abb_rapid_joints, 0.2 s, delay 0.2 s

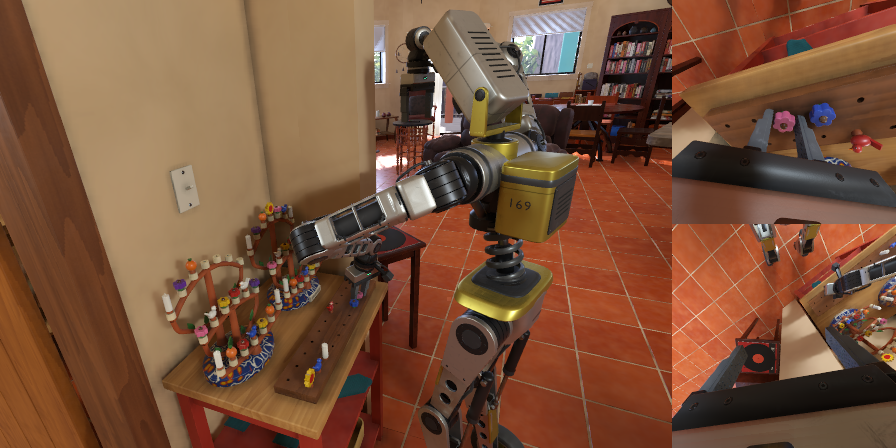R joints 152 27 -108 93 -36 100 -118, 327 -97 1329, 0 0 -100, 0 100 0, 110. L joints 60 44 -105 114 38 -66 81, 362 152 798, 25 -2 -97, 8 100 0, 31. Torso joints 478. Base. Camera -334 864 1456, 68 -62 -38, -69 -72 -6
T_ROB_R: MoveAbsJ [151.5,26.9,-108.4,93.3,-36.0,100.4,-117.8], vmax, fine, tool0;
T_ROB_R: g_MoveTo 110.0;
T_ROB_L: MoveAbsJ [60.4,43.6,-104.5,113.7,38.4,-66.0,81.3], vmax, fine, tool0;
T_ROB_L: g_MoveTo 30.8;
Set_torso [477.9];
Set_base [0.0,0.0,0.0];

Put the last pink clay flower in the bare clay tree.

T_ROB_L: MoveAbsJ [60.2,43.6,-104.5,113.5,38.2,-65.9,81.3], vmax, fine, tool0;
T_ROB_L: g_MoveTo 21.8;
